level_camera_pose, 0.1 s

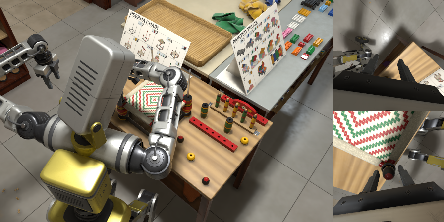R -208 1029 894, -1 100 0, 0 0 -100, 54. L -501 957 928, 0 100 0, 27 0 96, 54. Base. Camera 1899, 0 78 62, 100 0 0
R448757474499600500500500400054 L375739482500600500527500596054 B500500500

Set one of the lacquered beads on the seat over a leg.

R449756474499600500500500400054
